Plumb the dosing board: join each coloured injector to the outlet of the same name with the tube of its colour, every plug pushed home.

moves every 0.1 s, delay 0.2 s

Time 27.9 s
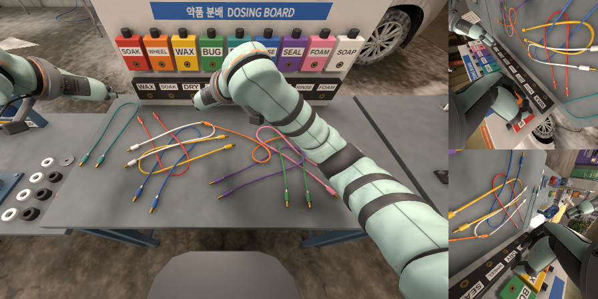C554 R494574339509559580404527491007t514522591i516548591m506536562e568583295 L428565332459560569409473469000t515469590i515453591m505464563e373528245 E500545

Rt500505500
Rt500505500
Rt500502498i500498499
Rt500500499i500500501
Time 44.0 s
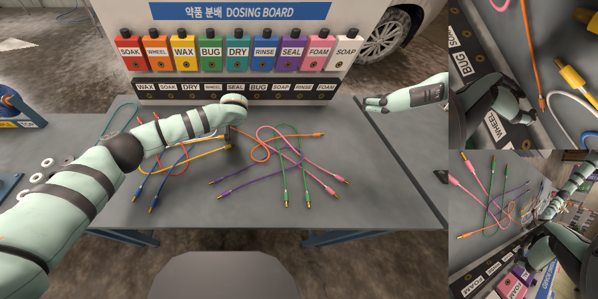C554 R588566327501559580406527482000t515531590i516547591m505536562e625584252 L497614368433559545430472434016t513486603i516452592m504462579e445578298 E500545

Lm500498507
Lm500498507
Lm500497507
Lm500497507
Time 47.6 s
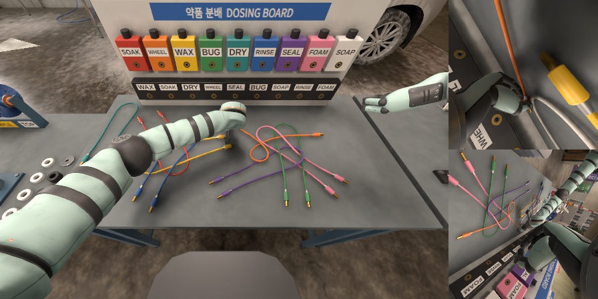C554 R588566327501559580406527482000t515531590i516547591m505536562e625584253 L495622374429555544435473430007t512468604i515448592m504450606e450580298 E500545

L504493488500502499500t510472484m501507496
L507488481500505499500m502509496e488500501
L509485475499507499500
L509487471499509499500t501484488m500496502
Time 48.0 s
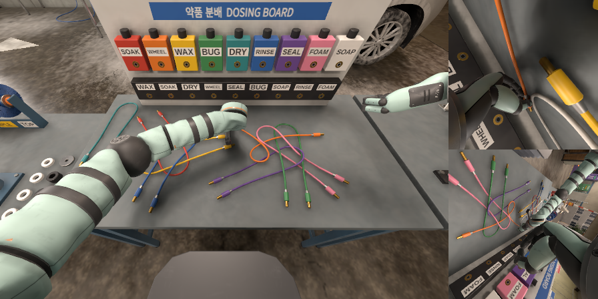C554 R588566327501560580406527481000t515531590i516547591m505536562e625584252 L496621371430556545434473430004t515464603i515446594m502450605e449580297 E500545

L510490470499509499500t500485490
L508494476500507500500
L504496488t499489492
L500498496
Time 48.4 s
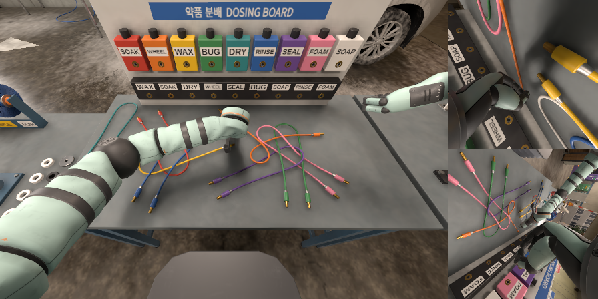C554 R588566327501559580406527481000t515531590i516547591m505536562e625584252 L500617360437557553425473440000t522449595i515447593m503453604e442582297 E500545

hold
Lt497495497i502508498m500497501
L499498499t491523509i503505503m500486500
Lt491531509i502495505m501485501
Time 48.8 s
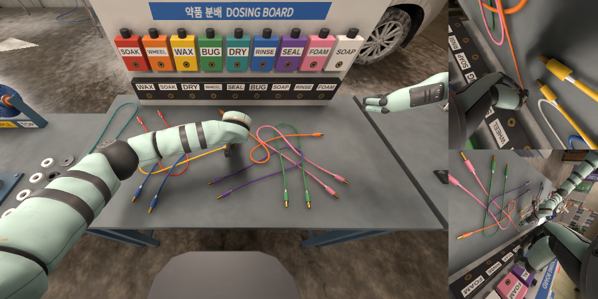C554 R588566327501559580406527481000t515531590i516547591m505536562e625584252 L502616357438557555423473442000t522448595i515447593m503452605e441582296 E500545

Lt492536508i502490505m501484501
Lt497536503i501487505m500483500
Lt499528501i500491504m500485499
Lt499522498i500493503
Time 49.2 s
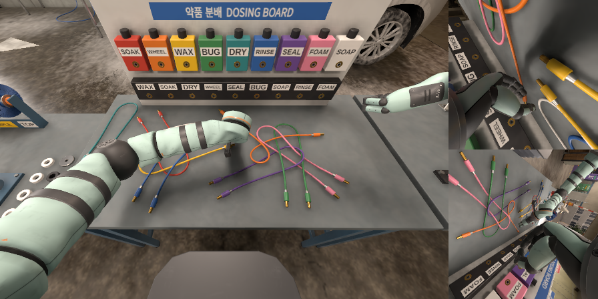C554 R588566327501559580406527482000t515531590i516547591m505536562e625584252 L502616357438557554423473442031t514481605i517441599m504434606e441582296 E500545

Lt499516497i500493503
Li500493502
Li500493502
Li500493501
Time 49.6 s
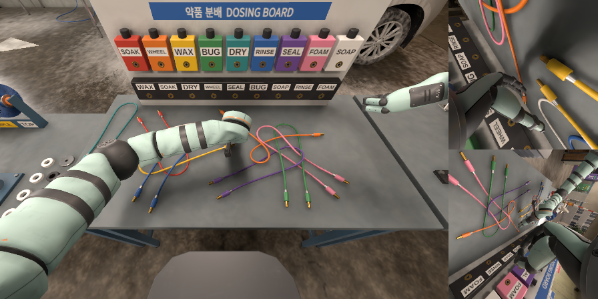C554 R588566327501559580406527482000t515531590i516547591m505536562e625584252 L502616357438557554423473442070t513509604i517431604m504422605e441582296 E500545

Li500494501
hold
hold
L502494500
L505489501
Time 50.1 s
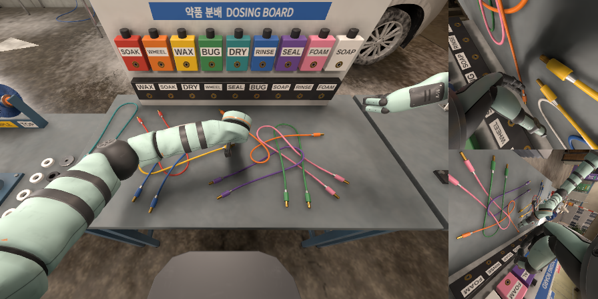C554 R588566327501559580406527482000t515531590i516547591m505536562e625584252 L502616357438557554423473442078t513512603i518422605m504422605e441582296 E500545

L507481499
L507473497
L505472496
L504475495
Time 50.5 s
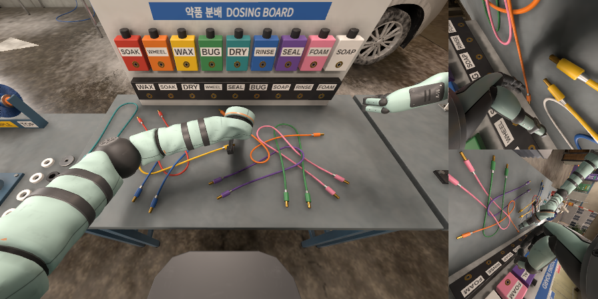C554 R588566327501559580406527482000t515531590i516547591m505536562e625584252 L504612357438557554423473442078t513512603i518421606m504421605e443581297 E500545

L502480496
L501487497
L501492498
hold
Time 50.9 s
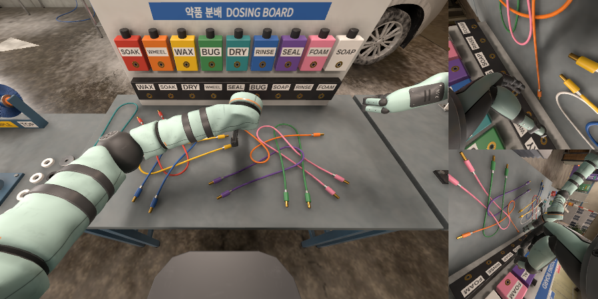C554 R588566327501559580406527482000t515531590i516547591m505536562e625584252 L506602356438557554423473442078t513512603i518421606m504421605e445578299 E500545

L499498499
hold
Lt500495501i498499499m500509499
L500499502t500489500i495503493m501538475
L501500508t500490499m502540458
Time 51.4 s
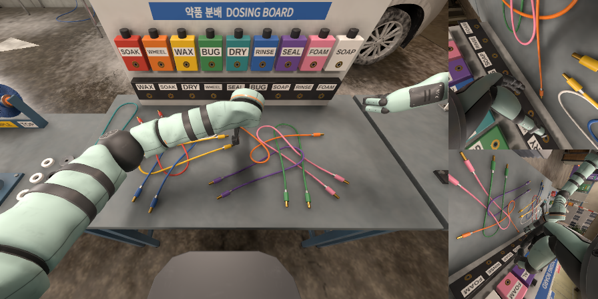C554 R588566327501559580406527481000t515531590i516547591m505536562e625584252 L506600356438557554423473442078t513512603i517421605m504422605e446577299 E500545

L502501513500502499500t500492496i498503494
L503502517500503499500t499494494i499503494
L502503519500504499500t500495494i500504494
L502505519500504499500t500495493i500504494
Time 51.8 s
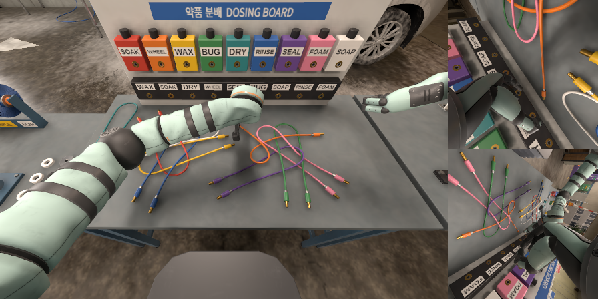C554 R588566327501559580406527482000t515531590i516547591m505536562e625584252 L508601360440557555422473443043t513499601i513426598m506463565e447576299 E500545

L501508518499504499500t500495494i500504497
L500510517499505499500t500496495i500505499
L498512515500505499500t500496497
L496514512500504499500t500495498i500505500
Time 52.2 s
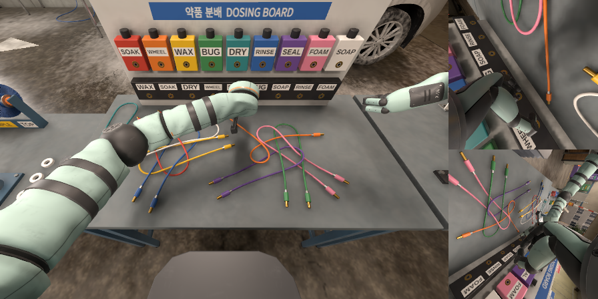C554 R588566327501559580406527482000t515531590i516547591m505536562e625584252 L509604368443558557420473447034t513493594i513431592m506464563e449573300 E500545

L496514509499503499500i501505500
L496513506t501495500i501505500
L496510503t501495500i501505500
L496506501i501505500
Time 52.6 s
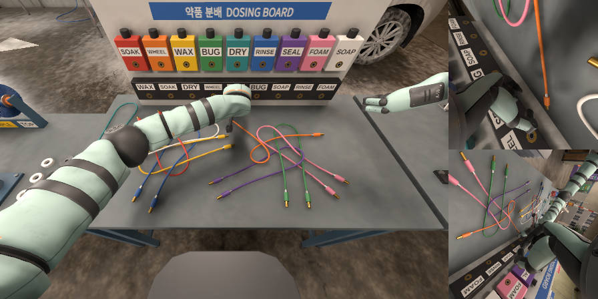C554 R588566327501559580406527482000t515531590i516547591m505536562e625584252 L508611375447560560416473452025t513488591i514437592m506464563e450574299 E500545

L497503499i500505500
Lt500498500i500505500
Lt500497500i500505500
Lt501496500i501505500
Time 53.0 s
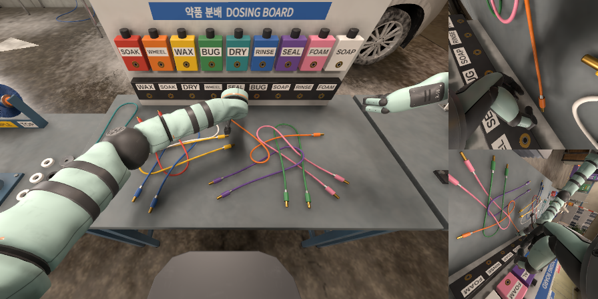C554 R588566327501559580406527482000t515531590i516547591m505536562e625584252 L507614376447560560416473453017t514483591i514443592m506464563e450575299 E500545

Lt501495500i501506500
Lt501495500i501505500
L499498499t500496500
Lt500496500
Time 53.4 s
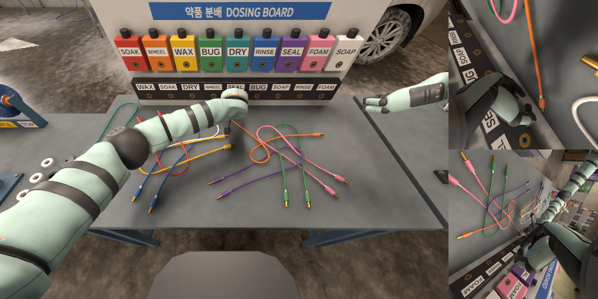C554 R588566327501559580406527482000t515531590i516547591m505536562e625584252 L507614376447560560416473453009t515478591i515450592m506464563e450575299 E500545

Lt500496500
Lt500496500
Lt500496500
Lt500501505m499506502
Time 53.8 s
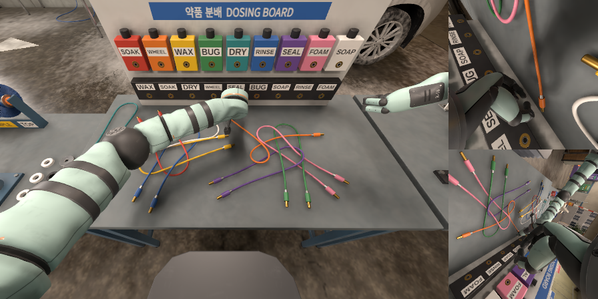C554 R588566327501559580406527481000t515531590i516547591m505536562e625584252 L507614376447560560416473453003t515473591i516452592m506464563e450575299 E500545

Lt499511510m499502506
Lm499496511
Lt499510507m499494513
Lt499507504m500496510
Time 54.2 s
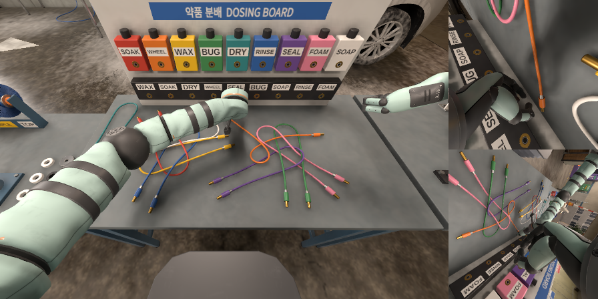C554 R588566327501559580406527481000t515531590i516547591m505536562e625584252 L507614376447560560416473453006t514478598i516452592m505467567e450575299 E500545

Lt499505503m500499508
Lt499504502m500499507
Lm500499507
Lm500499507
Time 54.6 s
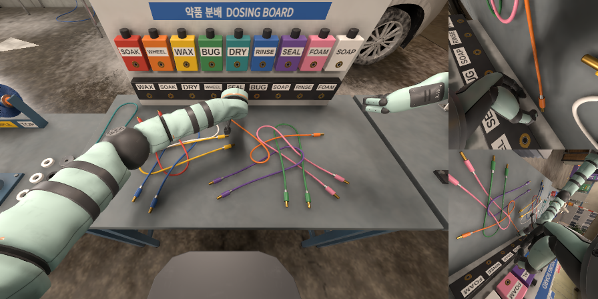C554 R588566327501559580406527481000t515531590i516547591m505536562e625584252 L507614376447560560416473453017t513487604i516452592m505462580e450575299 E500545

Lt500501500m500499507
Lm500498507
Lm500497507
Lm499497507
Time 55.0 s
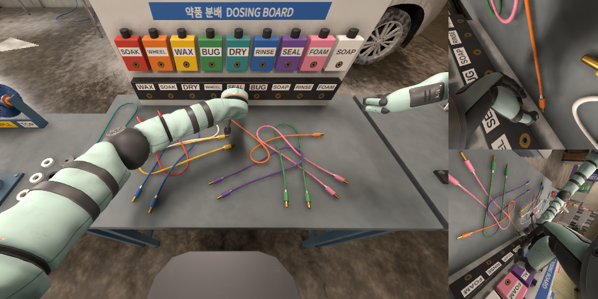C554 R588566327501559580406527481000t515531590i516547591m505536562e625584252 L507614376447560560416473453020t512489604i516452592m504461589e450575299 E500545

Lm499496506
L498501499m500496506
L498504499501501500500m500495506
L497507499m500495505
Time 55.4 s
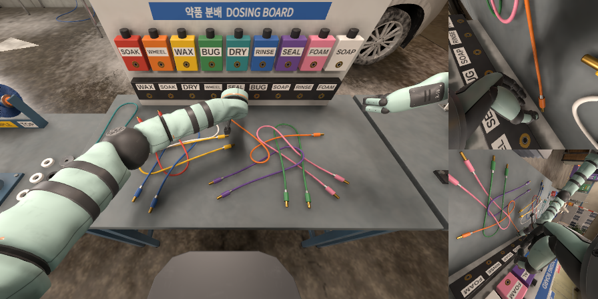C554 R588566327501559580406527481000t515531590i516547591m505536562e625584252 L507614376447560560416473453022t512489604i516452592m504457598e450575299 E500545

L496509500500501500500m500497504e499500500
L495510501500502500500
L495510502
L495509502500501500500
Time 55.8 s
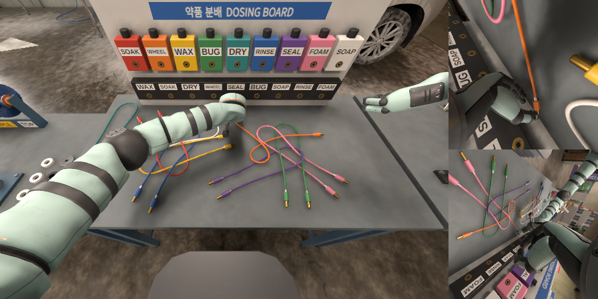C554 R588566326501559580406527481000t515531590i516547591m505536562e625584252 L506618376448559561416473453025t512489604i516452592m503452604e449576299 E500545

L496507501
L497505500
L498503500
L499501500
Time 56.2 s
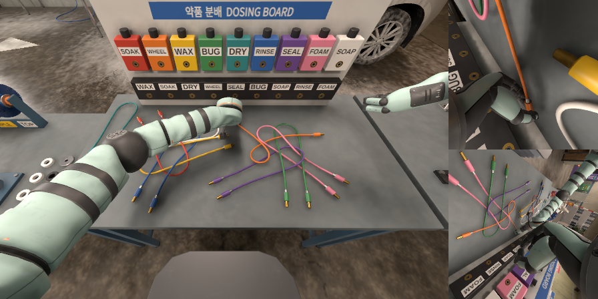C554 R588566326501559580406527482000t515531590i516547591m505536562e625584252 L504623378449559562415473455025t512489604i516452592m504451606e448577298 E500545

hold
L498501499
hold
hold
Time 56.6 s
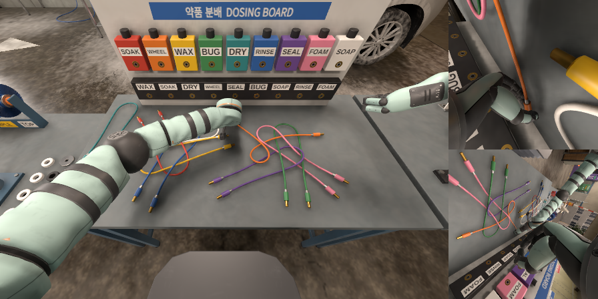C554 R588566327501559580406527482000t515531590i516547591m505536562e625584252 L505623378449559562415474455024t512489604i516453591m504451606e449578299 E500545

Lt500491500
Lt500479500
Lt502471495
Lt504471493
Lt505469487
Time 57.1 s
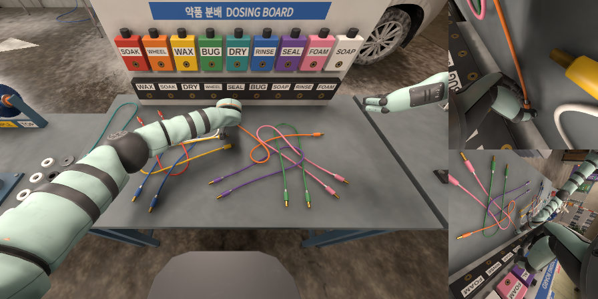C554 R588566327501559580406527482000t515531590i516547591m505536562e625584252 L505623378449559562415474455020t512485605i516453591m504451606e449578299 E500545

Lt506467483m500501499
Lt505468482m500503497
Li500505499m500507496
Lt504472484i501506498m501510495
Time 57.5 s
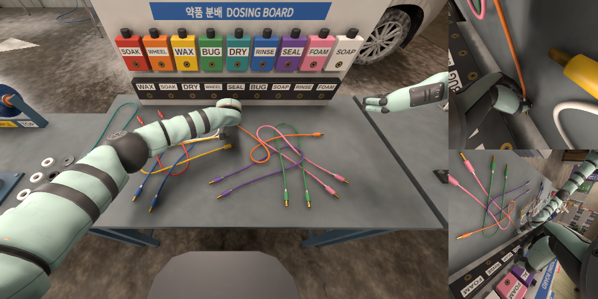C554 R588566327501559580406527482000t515531590i516547591m505536562e625584253 L504623378449559562415474455007t513468604i515450592m503448607e449578299 E500545

hold
hold
L501490497499502500500
L501478494498506500500
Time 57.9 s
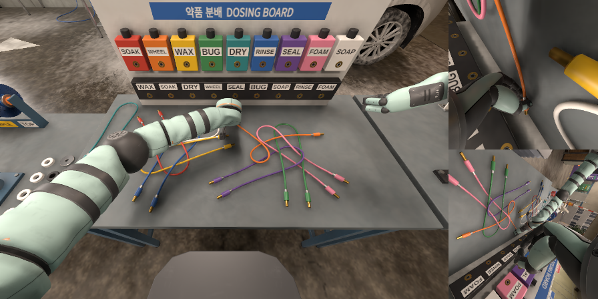C554 R588566327501559580406527482000t515531590i516547591m505536562e625584253 L504623378449559562415474455006t513466603i515448593m503447605e449578299 E500545

L497465488498512499500
L491458480497517499500
L481462472497520499500
L474472469496521499500
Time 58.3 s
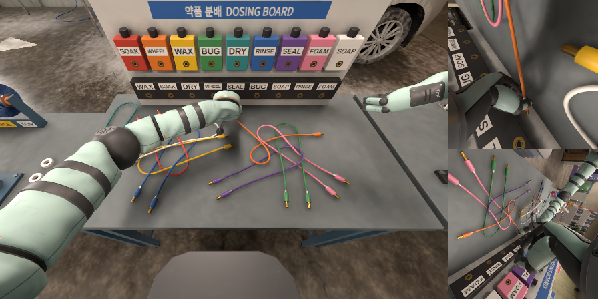C554 R588566326501560580405527481000t515531590i516547591m505536562e625584251 L504615375455561566411473464006t515465603i515447593m503447605e442574299 E500545

L470485476495521499500
L471496488495520499500
L481504506496517499500
L492508521498512500500
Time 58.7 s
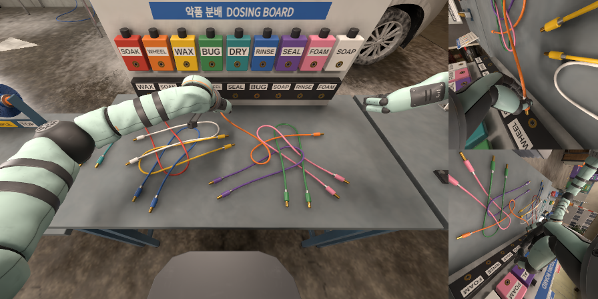C554 R588565326501559580406527481000t515531590i516547591m505536562e625584252 L496603365478565573404473495006t516465603i515447593m503447605e420569298 E500545

L498506523499507500500
L500502516
L499499507
hold
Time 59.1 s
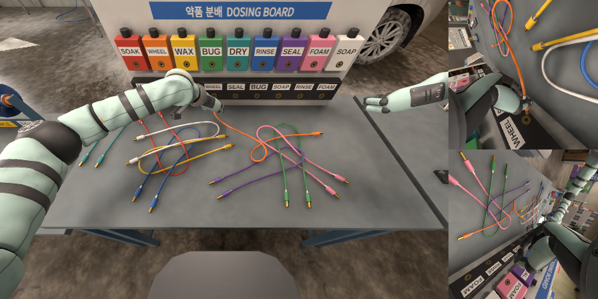C554 R588566326501559580406527482000t515531590i516547591m505536562e625584252 L492606371492568573404474514005t516465603i515446593m503447605e418568297 E500545

hold
hold
L499497502501505499500
L498495505501509498500
